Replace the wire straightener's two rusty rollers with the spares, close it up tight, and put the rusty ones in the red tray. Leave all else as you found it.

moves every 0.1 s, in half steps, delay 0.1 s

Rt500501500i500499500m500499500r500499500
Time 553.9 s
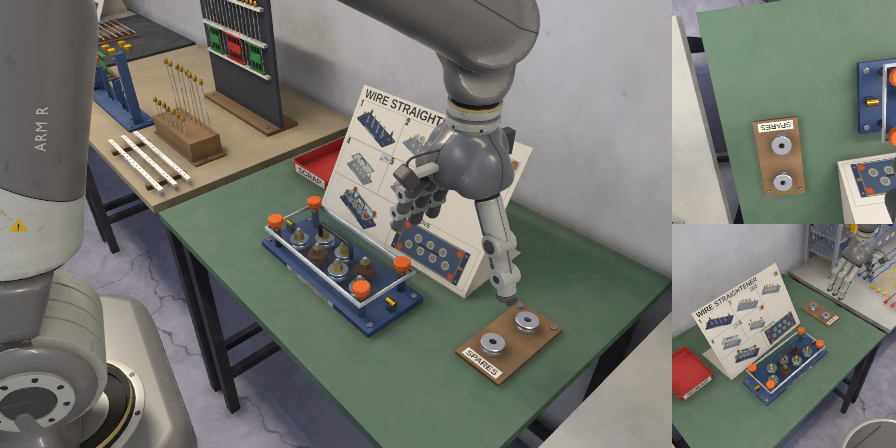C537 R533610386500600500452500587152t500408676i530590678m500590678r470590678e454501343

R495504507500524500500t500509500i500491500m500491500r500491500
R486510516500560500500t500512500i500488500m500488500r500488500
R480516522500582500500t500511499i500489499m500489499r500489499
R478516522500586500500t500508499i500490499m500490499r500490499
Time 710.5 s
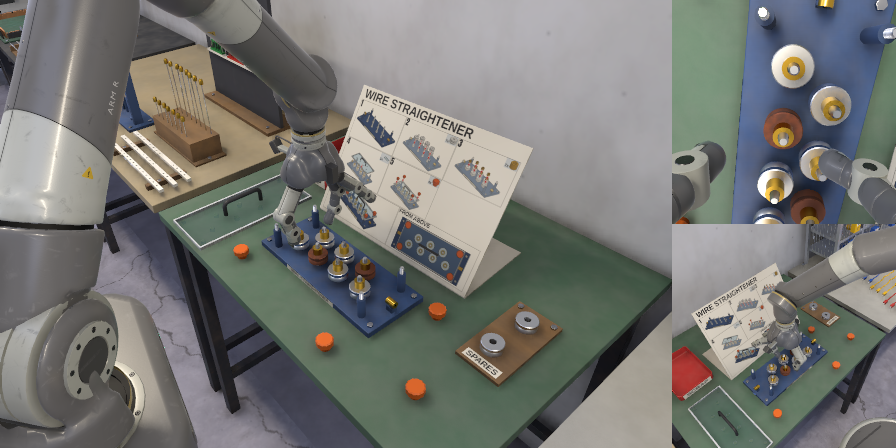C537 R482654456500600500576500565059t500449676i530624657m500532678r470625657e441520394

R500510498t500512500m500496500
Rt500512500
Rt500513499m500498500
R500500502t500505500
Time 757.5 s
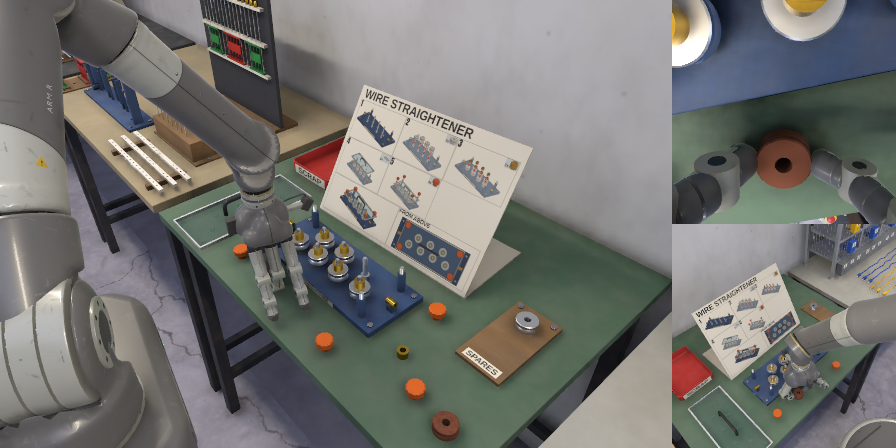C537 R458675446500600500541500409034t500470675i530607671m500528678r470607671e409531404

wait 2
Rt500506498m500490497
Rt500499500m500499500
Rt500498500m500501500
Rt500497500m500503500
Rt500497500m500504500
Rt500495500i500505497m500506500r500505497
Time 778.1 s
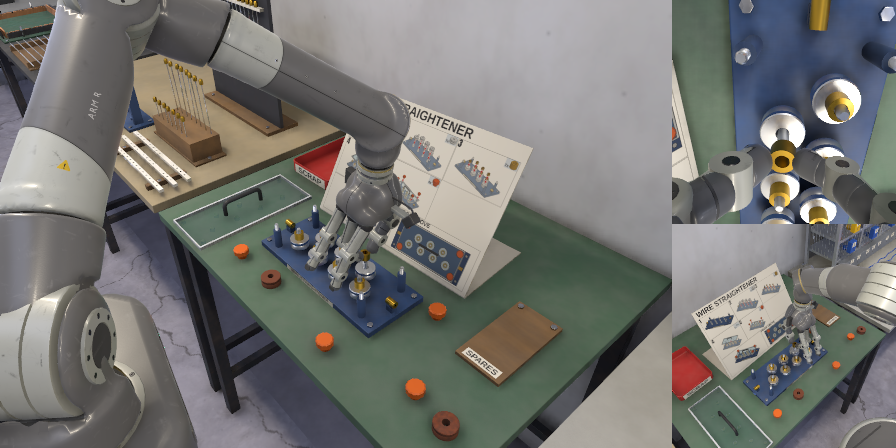C537 R505659443491599511422500437013t500479676i530595676m500516677r470603673e430540412

R500524500
R500524500
R500518500
hold
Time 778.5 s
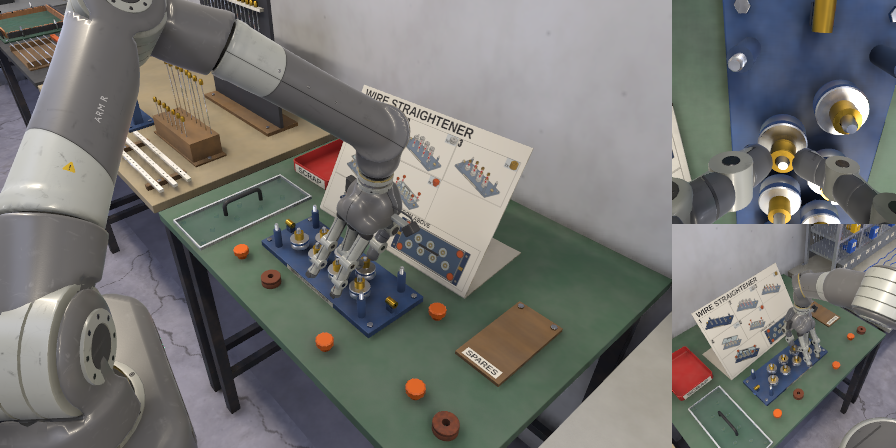C537 R506664443491599511422500437013t500479676i530595676m500516677r470603673e431543414

hold
R500502500t500505498m500493497r500504498
Rt500502499m500497499r500501499
Rt500499500m500501500r500499500
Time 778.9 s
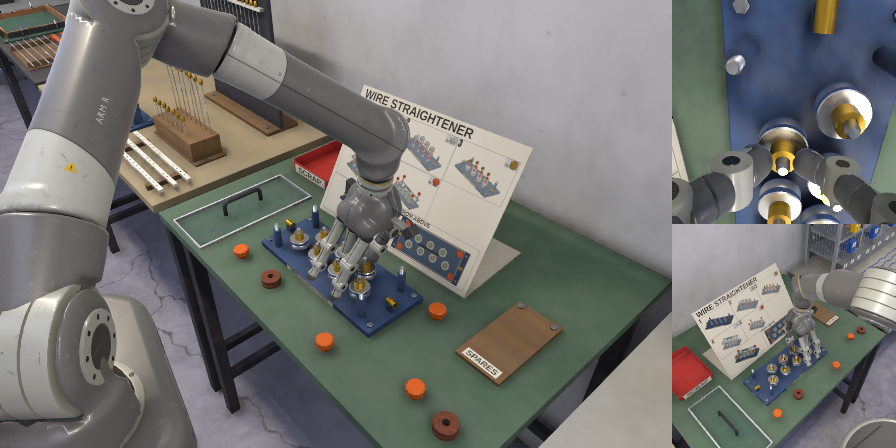C537 R506664443491599511422500437014t500480675i530595676m500517678r470604673e431543414

Rt500497500m500502500r500499501
Rt500496500m500503500r500496502
Rt500495500m500504500r500497502
Rt500494500i500514492m500508500r500511493
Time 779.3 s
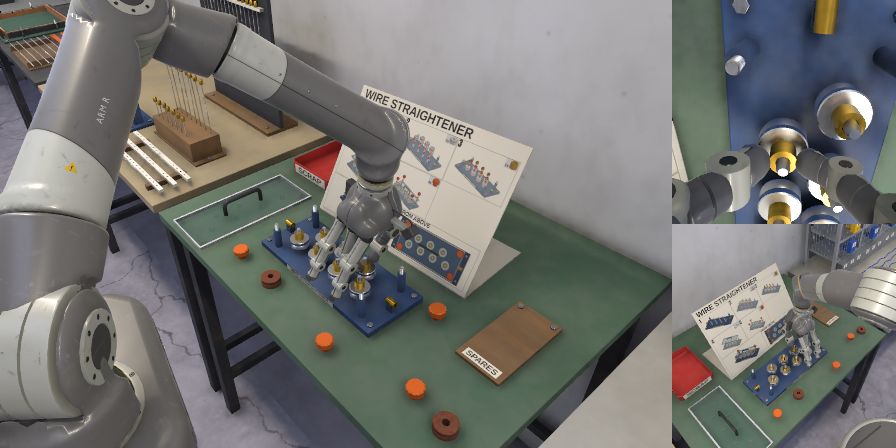C537 R506665443491599511422500437019t500477675i530595676m500519677r470602674e431543414

Rt500496500i500520489r500515490
Ri500522486m500504500r500512492
Ri500517488r500509493
R500498500i500511492r500509493
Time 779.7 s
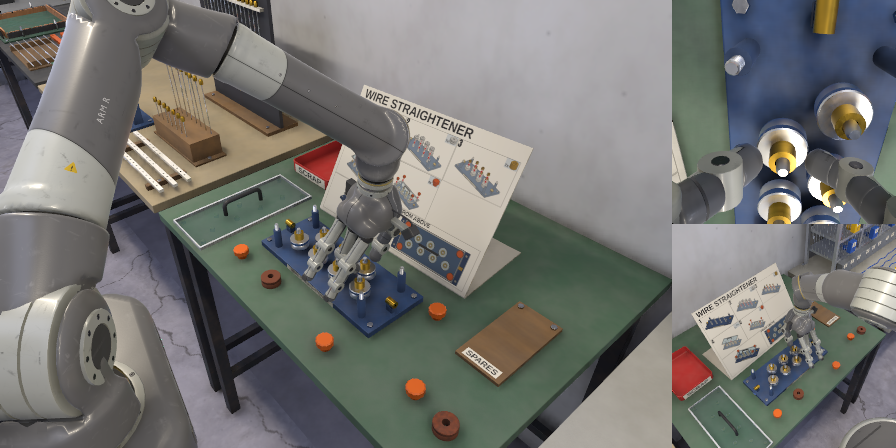C537 R505665443491599511422500437030t500472675i530615665m500526678r470615665e431543414

R500486500r500506495
R500472500i500503497r500508493
R500464498r500505496
R500462498i500502498r500504496
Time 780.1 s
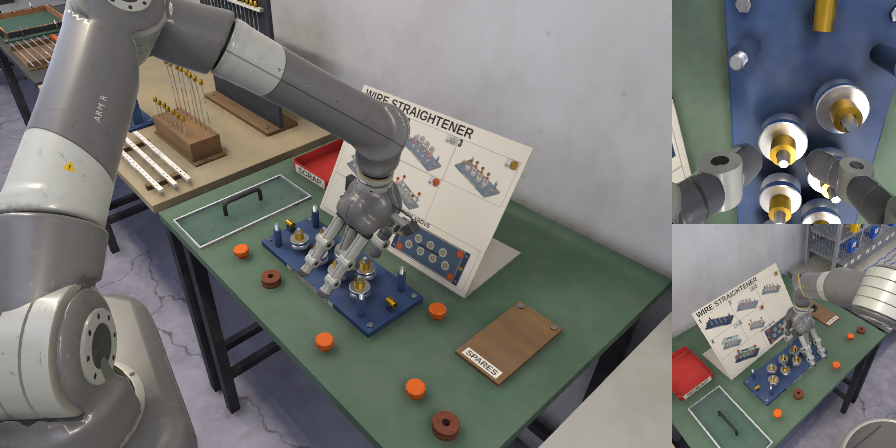C537 R506660443492599511422500437030t500472675i530622659m500526678r470622660e430540412

R500464500
R500470500i500503497
R500482500i500505496r500501499
hold
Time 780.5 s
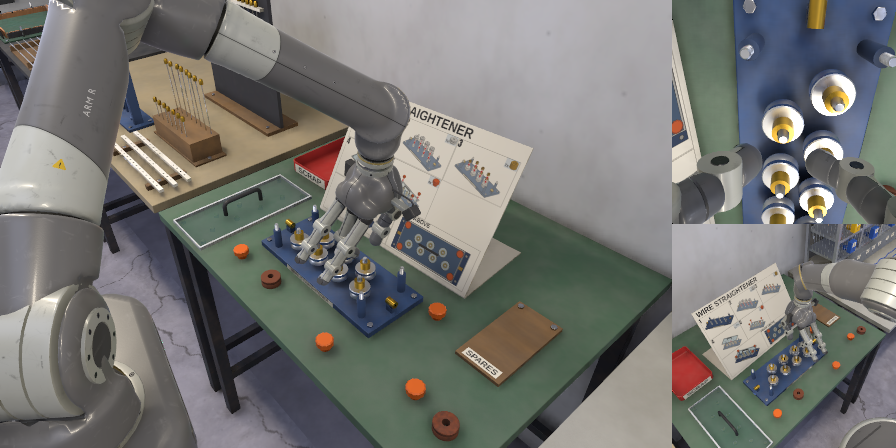C537 R505653443492599511422500437030t500472675i530621660m500526678r470625657e429537410

Ri500504496
Ri500501499
Rt500499501m500500501
Rt500491504i500495504m500509503r500495504
Rt500470507i500484512m500530506r500485512
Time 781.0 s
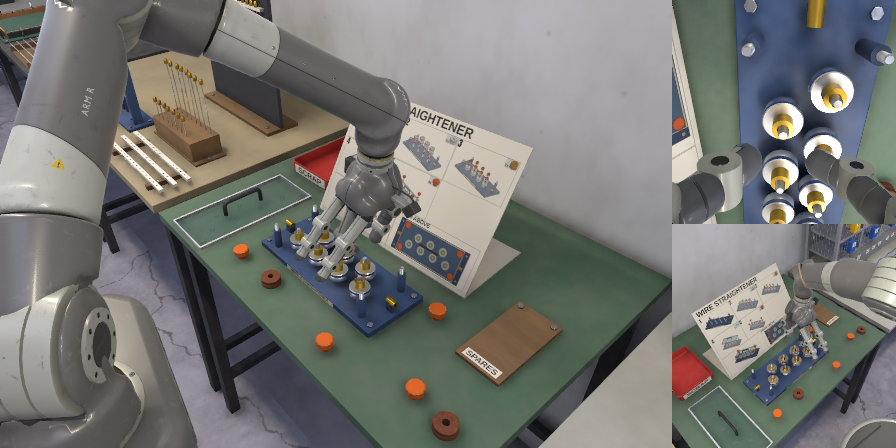C537 R505653443491599511422500437031t500472676i530625657m500526678r470625657e429537410

Rt500450504i500474518m500545504r500473518
Rt500444497i500471517m500554497r500471517
Rt500461494
Rm500522494r500489505
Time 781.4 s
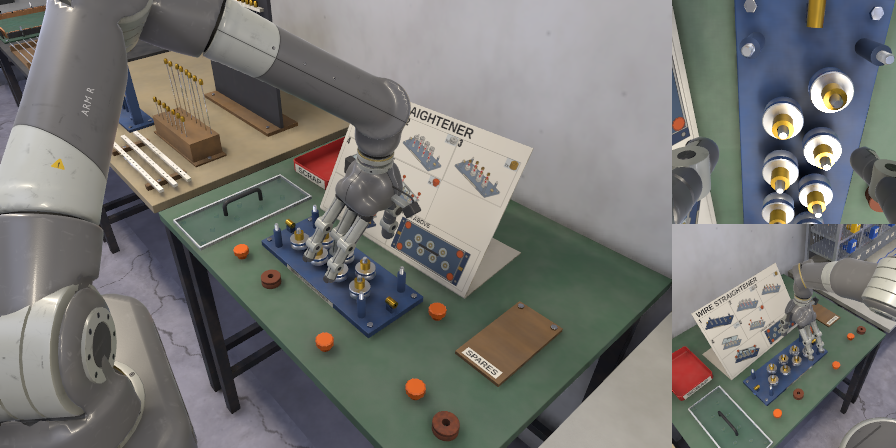C537 R505653443491599511422500437130t500423681i530598675m500577682r470597675e429537410

Rt500489496
Rm500503499
R498500502500498500500t500500499i500495501m500496500r500495501
R484500516500490498500t500511499i500487500m500487500r500487500
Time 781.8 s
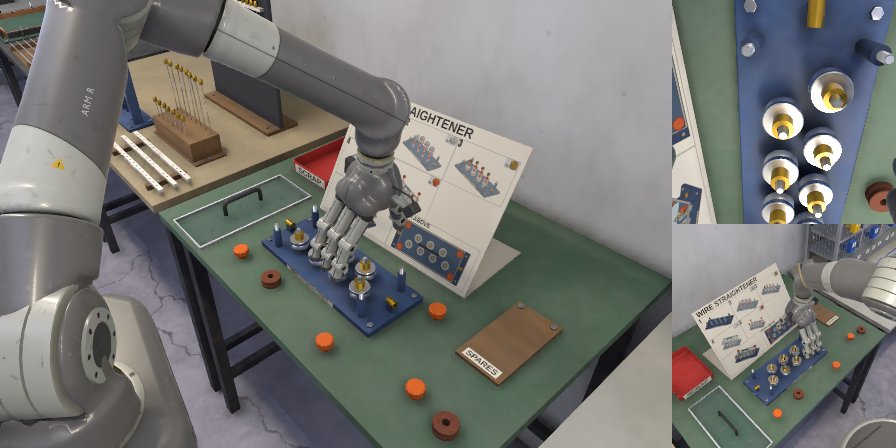C537 R505653443491599511423500437152t500408676i530591678m500590678r470591678e429537410

R463500534500480498500t500512500
R441498556500466496500t500510499i500489499m500489499r500490499
R427498572499456492500t500508500i500489500m500489500r500489500
R418498579501452492500t500507500i500488500m500488500r500488500
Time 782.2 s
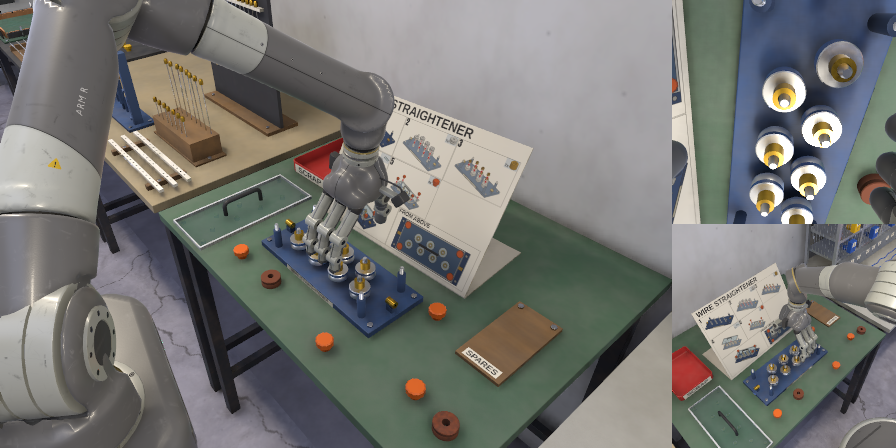C537 R496653453492599509437502423131t500421676i530576678m500575678r470576678e422536410

R416498579501450494500t500506500i500488500m500487500r500488500
R418496581499450494500t500507500i500488500m500488500r500488500
R418498581499450494500t500507499i500488500m500488500r500488500
R414500581499450494500t500508499i500488500m500488500r500488500e465520508
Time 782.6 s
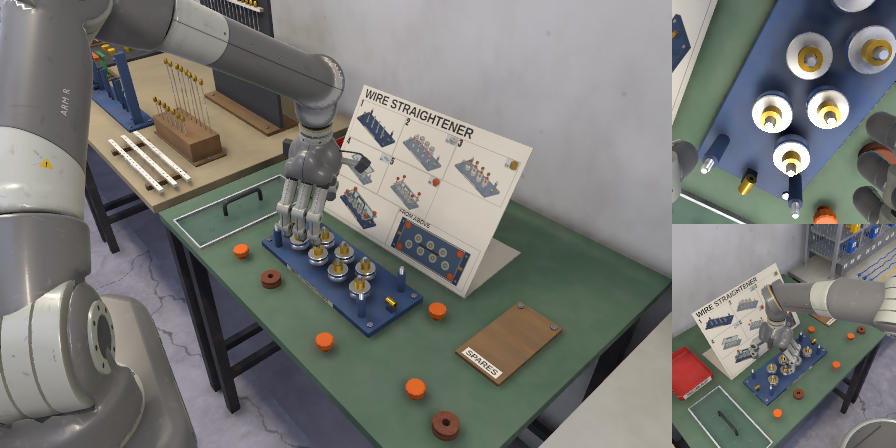C537 R477652470494600506470504405108t500428676i530561678m500560678r470561678e413538410

R416498581499450494500t500509499i500488500m500488500r500488500e467524509
R416498581500450496500t500510500i500488500m500488500r500488500e475524511
R416498581500450496500t500511500i500488500m500488500r500488500e481528514
R416498581500452496500t500512500i500488500m500488500r500488500
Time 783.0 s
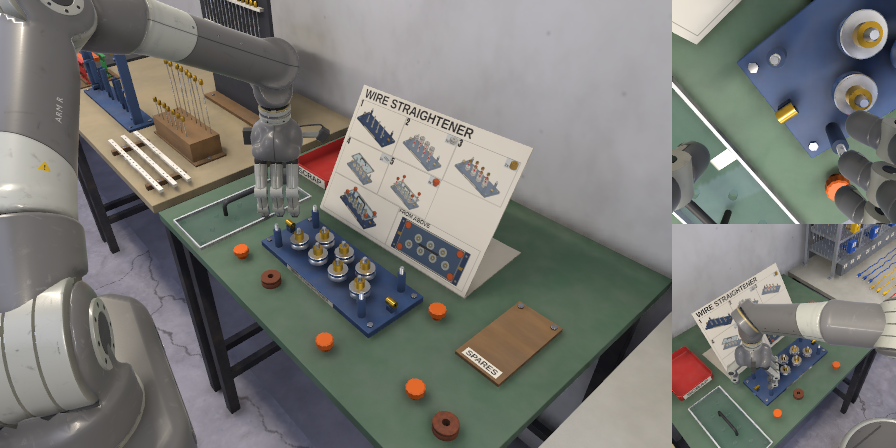C537 R458652488497600503509504400085t500438676i530547678m500546678r470547678e407544413

R416502579500454496500t500511500i500488500m500488500r500488500
R423514574500450496500t500511500i500488500m500488500r500488500
R432528567500448498500t500512500i500488500m500488500r500488500
R456536545498456498500t500512500i500488500m500490500r500488500
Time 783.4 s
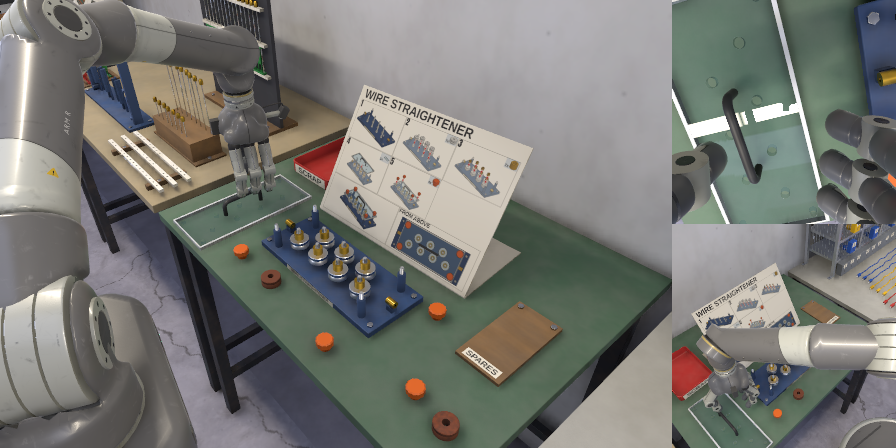C537 R440654505499600501546501411058t500450676i530533678m500532678r470533678e407555418

R480538520500468500500t500512500i500495500m500495500r500495500
R494528505502482500500t500512500i500496500m500496500r500496500
R500516500t500512500i500498500m500498500r500498500
Rt500512500
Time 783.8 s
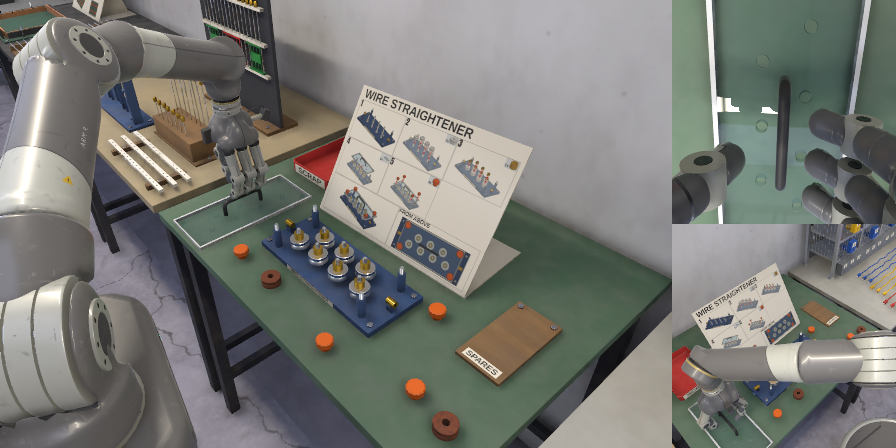C537 R436661509500600500563500423037t500463676i530525678m500524678r470525678e407560420

Rt500501500i500498500m500498500r500498500
Rt500503499i500497499m500497499r500497499
Rt500501500i500499500m500500501r500499500
R500502500t500505499i500499500m500499500r500499500
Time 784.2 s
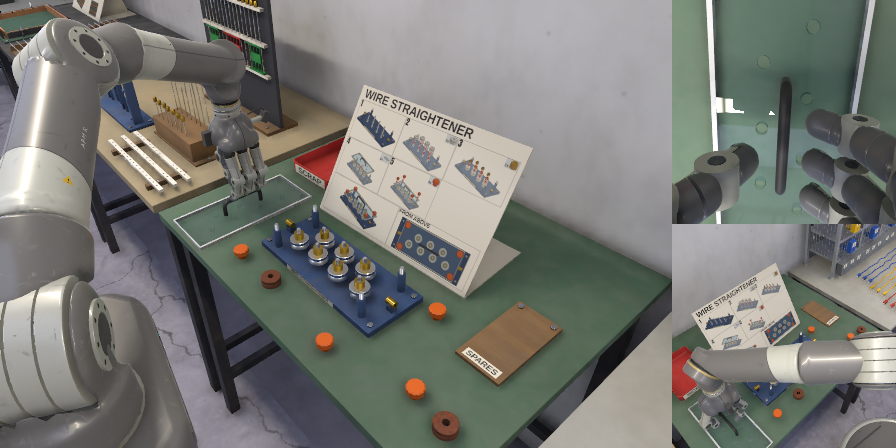C537 R436662509500600500563500422028t500470676i530522678m500522678r470522678e407560420

R502514500t500507499i500498500m500498500r500498500
R502526500t500499500i500501500m500501500r500501500
R500530500t500502500i500499500m500500499r500500499
R498526500500502502500t500500501i500502500m500502500r500502500
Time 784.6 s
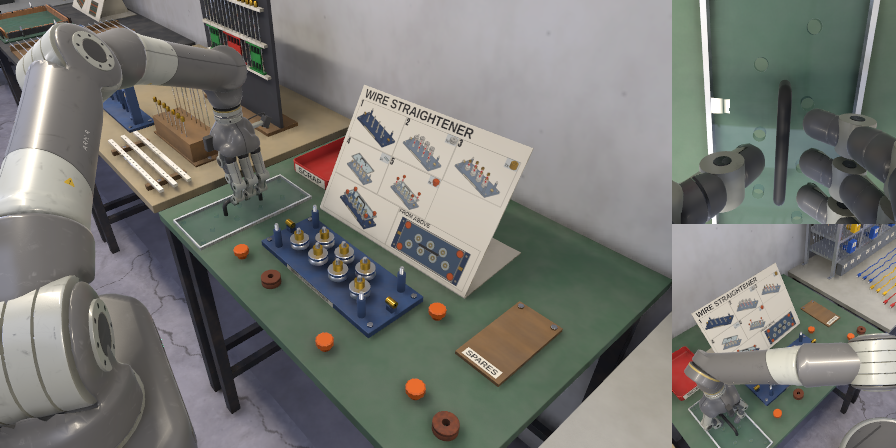C537 R436666510500600500563500422025t500473675i530522678m500522678r470522678e408562421

R500514498
R502504500500500500500
R500498500
hold
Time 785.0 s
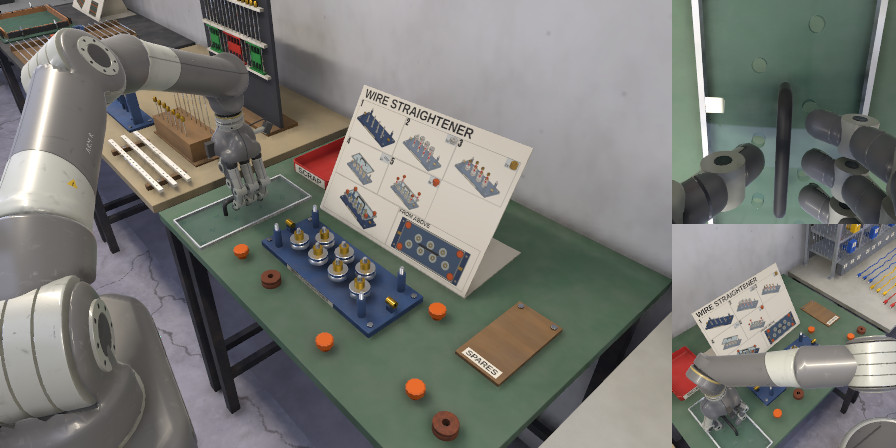C537 R436668509500600500563500422025t500474676i530523678m500523678r470523678e408564422

Rt500504500i500496500m500496500r500497500
Rt500505500r500496500
Rt500505500i500496500m500495500r500496500
Rt500505500i500496500m500495500r500496500
Rt500505500i500496500m500495500r500496500
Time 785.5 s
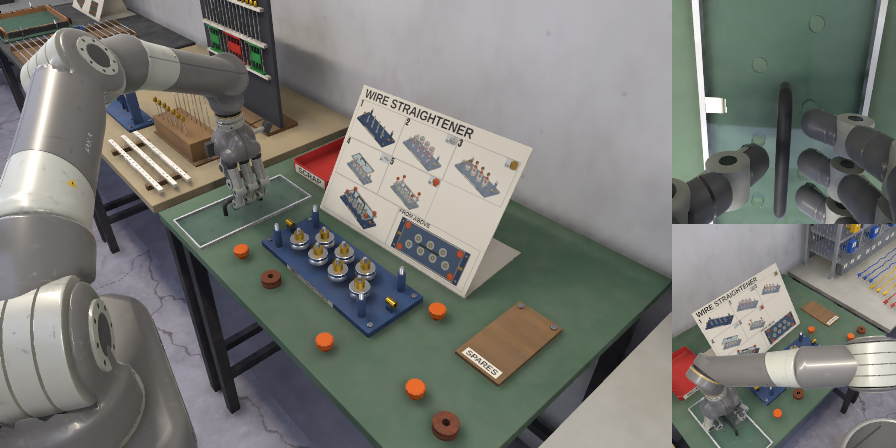C537 R436668510500600500563500422017t500478676i530519678m500519678r470519678e408563422

Rt500505500i500496500m500495500r500496500
Rt500505500i500496500m500495500r500496500
Rt500502500i500496500m500495500r500496500
Rt500499500i500496500m500499500r500496500
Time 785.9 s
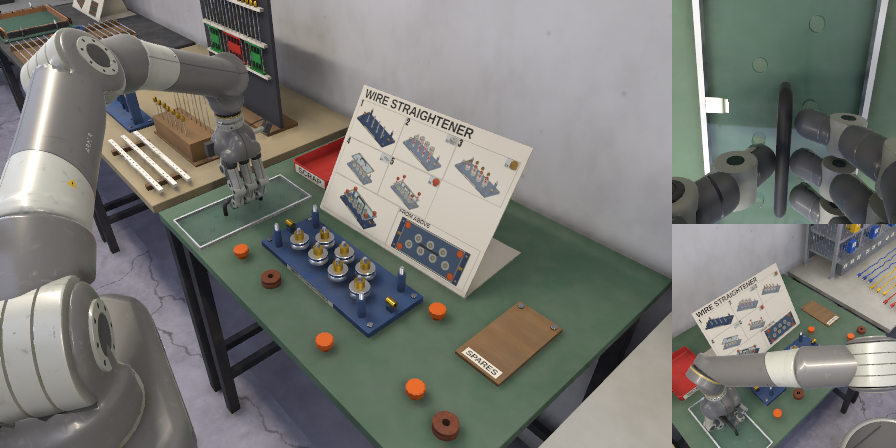C537 R436668510500600500563500422007t500483676i530515678m500514678r470515678e408563422

Ri500495500r500496500
Ri500499500r500499500
Rt500511496i500497498m500494498r500497498
Rt500520492i500493497m500490497r500493497
Rt500525488i500489495m500487495r500489495
R500496500m500487494
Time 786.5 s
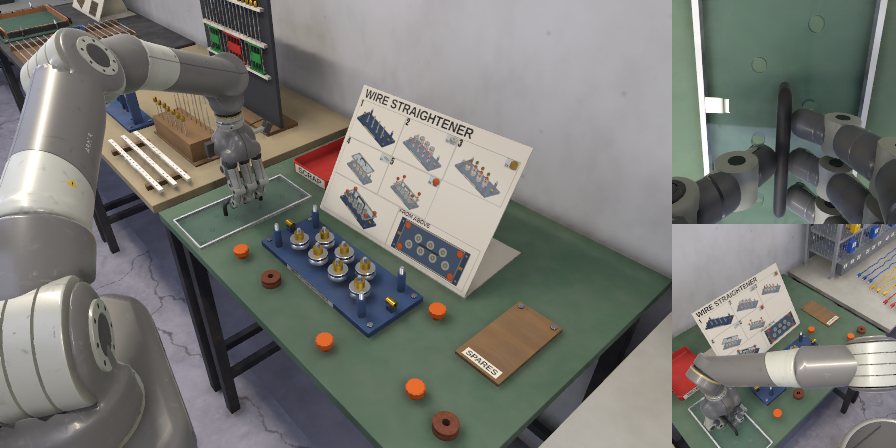C537 R436668510500600500563500422004t500484676i530512678m500512678r470513678e408564422

R502478498500506500500i500488495m500486494r500488495
R504454496500514500500t500522489
R511422489500532500500
R524404475500548500500
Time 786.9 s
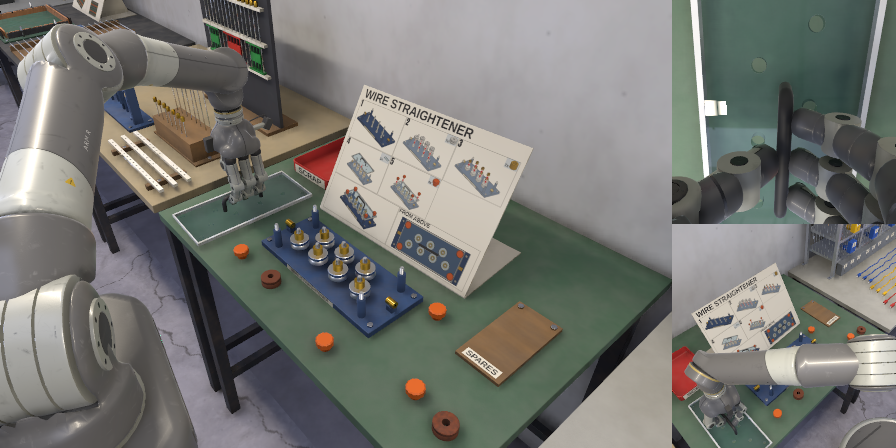C537 R436662509500600500556500417004t500485675i530512678m500512678r470512678e407558420

R545410453500558500500e483440472
R562430433500562500500e485442469
R574456422498560500500
R582474417498554500500
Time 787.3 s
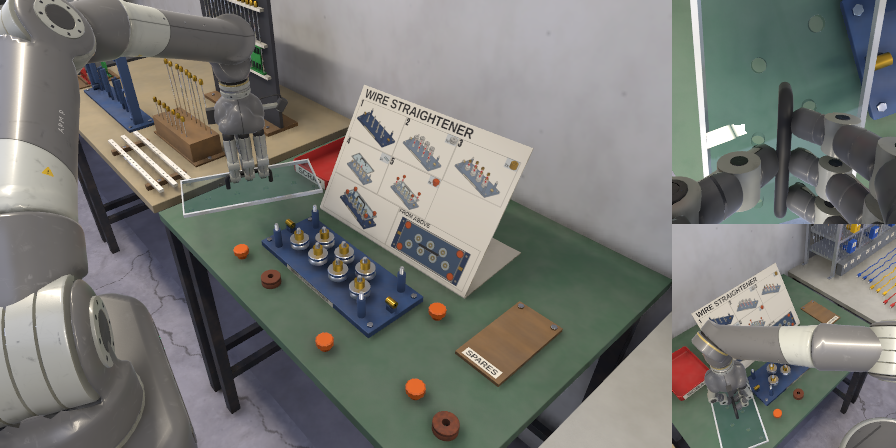C537 R447645498500600501515501401004t500485675i530512678m500512678r470512678e404545413

R586484413498550500500
R582486413498550500500
R582488413498550498500
R584488413498548498500
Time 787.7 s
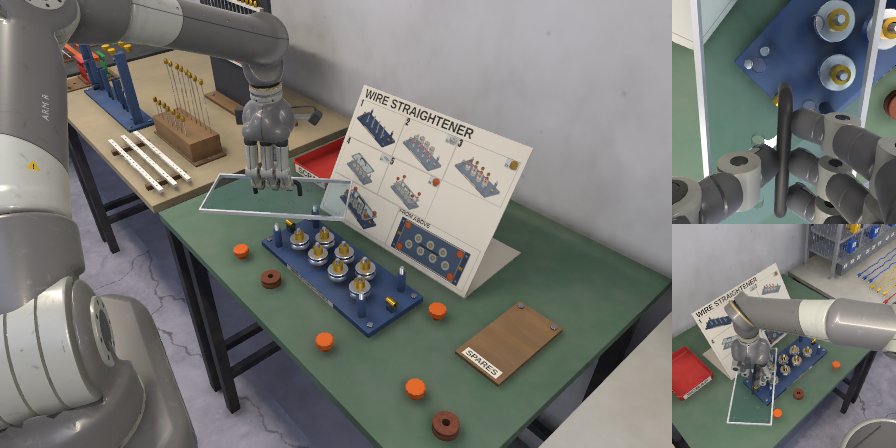C537 R466642479499600501476500403004t500485675i530512678m500512678r470512678e406538408

R582488413498546500500
R582492415498546500500
R576508422498550498500
R566522433500550498500
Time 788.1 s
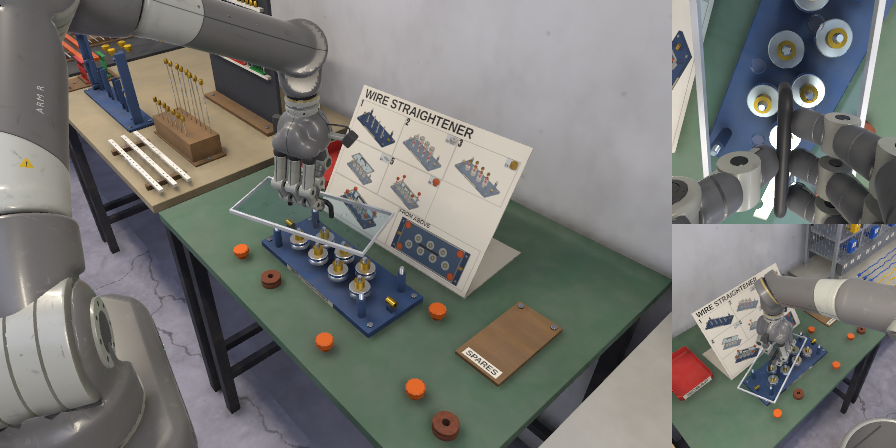C537 R484641460499600500442500418004t500485675i530512678m500512678r470512678e410535407

R540530458500540500500
R516528480498528500500e498528520
R502522496498514498500
R498514500
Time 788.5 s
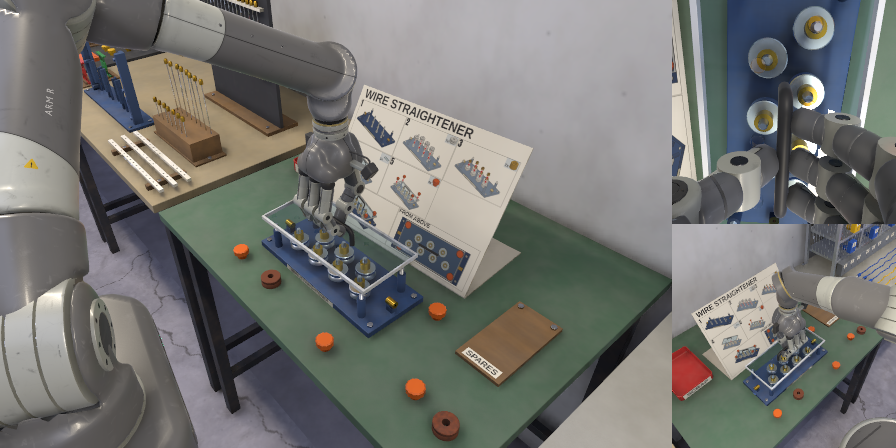C537 R491648453499600500422499437004t500485675i530512678m500512678r470512678e411540411

R500504500
hold
hold
hold
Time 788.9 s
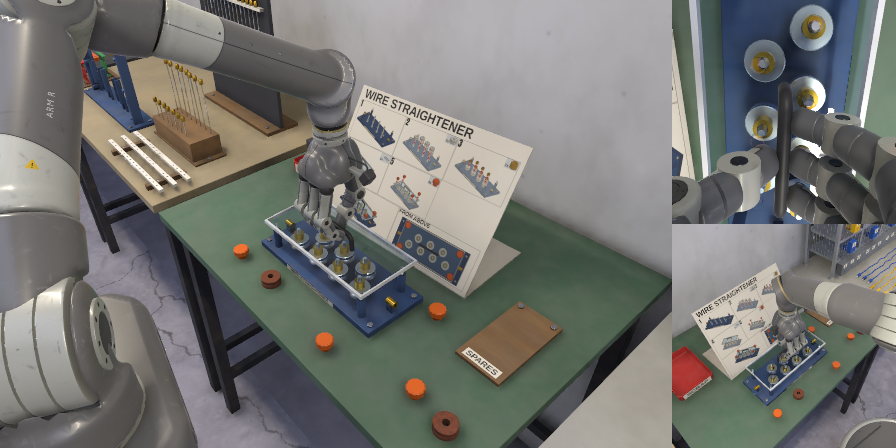C537 R491649453500600500422500437004t500485675i530512678m500512678r470512678e411540411

R500502498498500504500
R500508498499500506500
R502512500498500504500
R500514500
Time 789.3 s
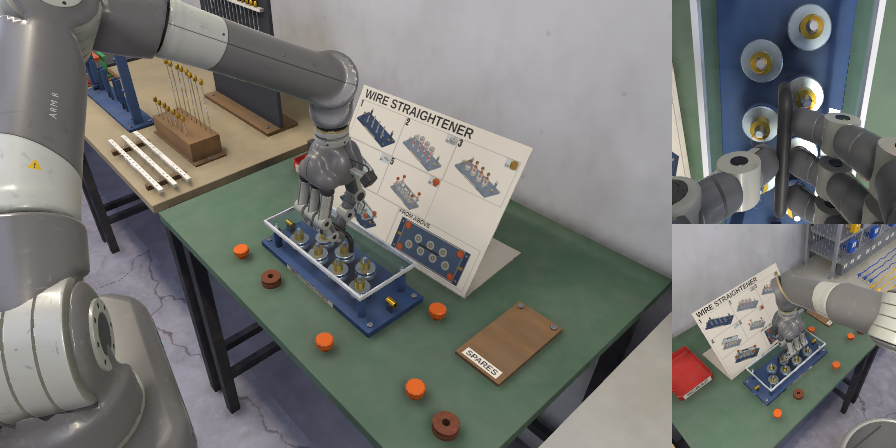C537 R491651453497600499422497437004t500485675i530512678m500512678r470512678e413542412

R500514498
R500514498
R500508498
hold
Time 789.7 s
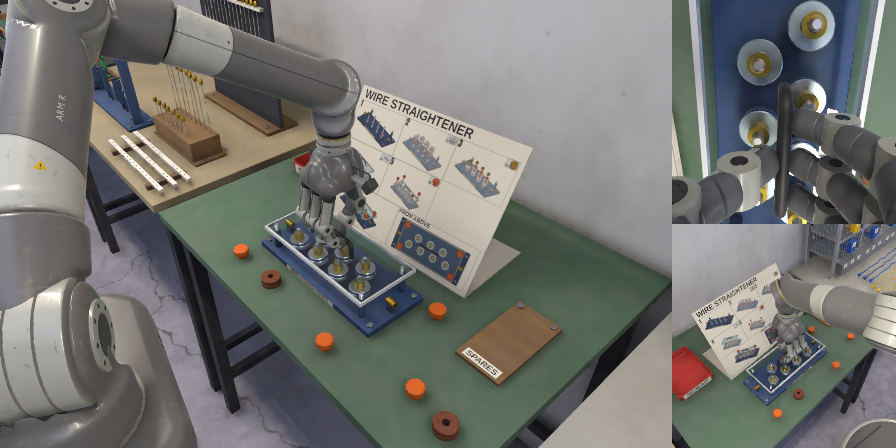C537 R491654453497600498422497437004t500485675i530512678m500512678r470512677e413543413

hold
R500502500t500516493i500491497m500489496r500491497
Rt500506498i500497499m500496499r500497499
R500500500t500499500i500501500m500501500r500501500
Rt500498500i500502500m500502500r500502500
Rt500497500i500503500m500503500r500503500
Rt500496500i500504500m500504500r500504500
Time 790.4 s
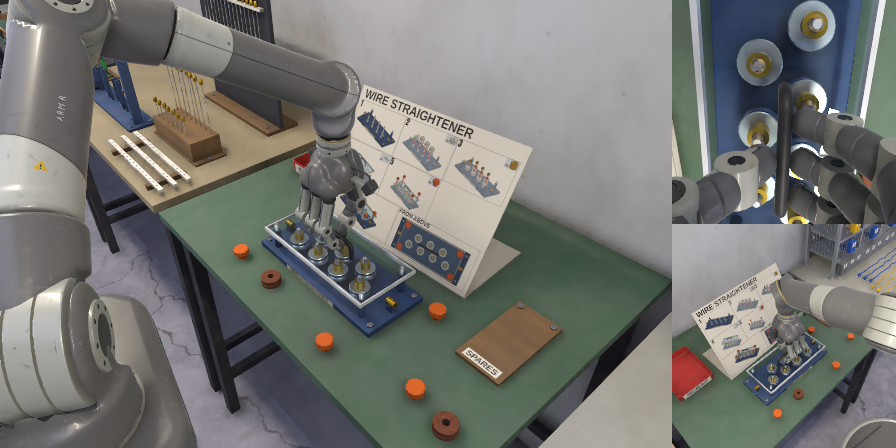C537 R491654453497600498422497437009t500482676i530514678m500514678r470515678e413543413

Rt500487500i500512500m500513500r500512500
Rt500481500i500519500m500519500r500518500
Rt500484500r500516500
hold
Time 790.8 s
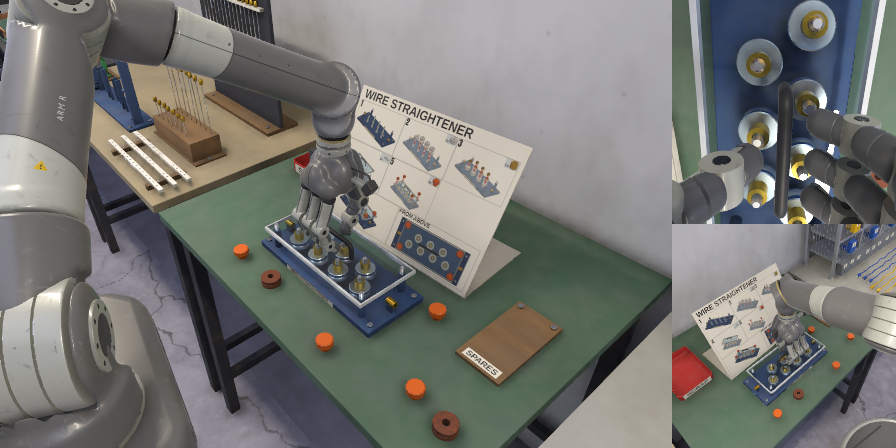C537 R491654453497600498422497437040t500467676i530530678m500531679r470530678e413543413

Rt500496500
hold
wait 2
R500496500
R500480500
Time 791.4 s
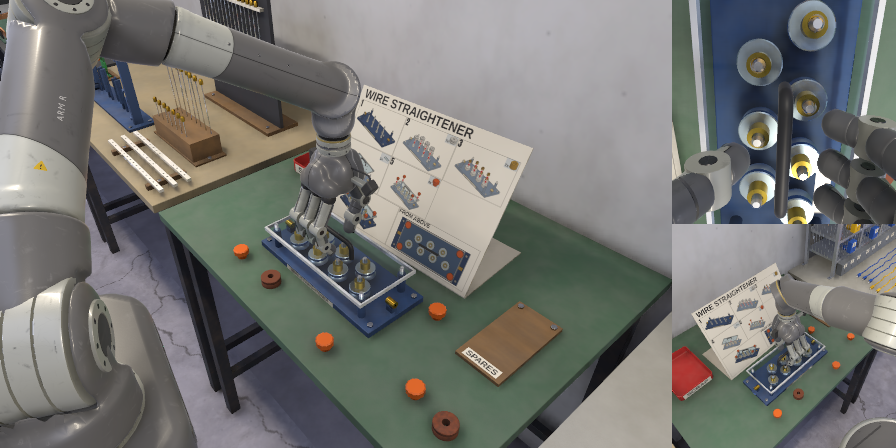C537 R491654453497600498422497437047t500463676i530534678m500534679r470534678e413543413

R498466500500492500500
R494464501502454500500
R490468503502414502500
R482476504502398502500
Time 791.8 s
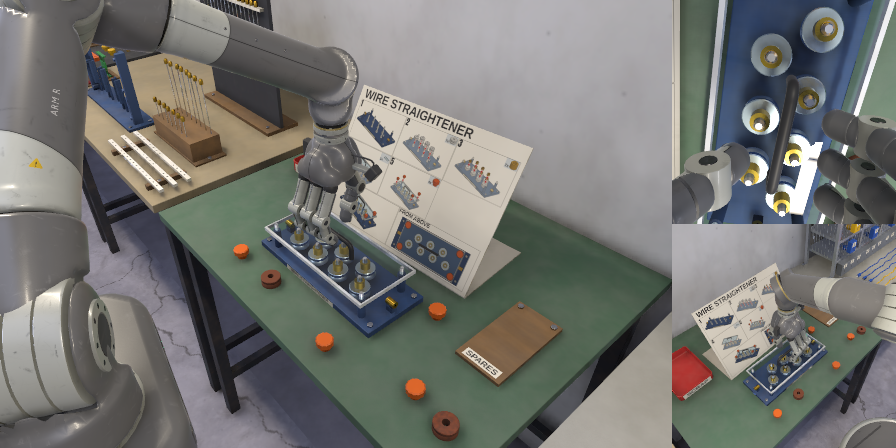C537 R490647453497600499448497415047t500463676i530534678m500534679r470534678e415535408

R475480507502396502500
R463486510502394502500
R453492515504394502500
R446500518504396500500
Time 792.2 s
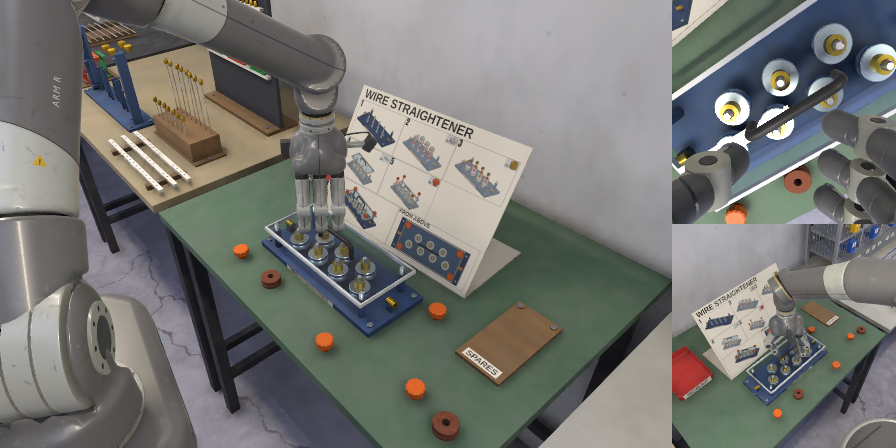C537 R482644455498600499527500404047t500463676i530534678m500534679r470534678e419525400

R438504518502398500500
R436508519502398500500
R441510516502398502500
R445510516502398502500e507488487
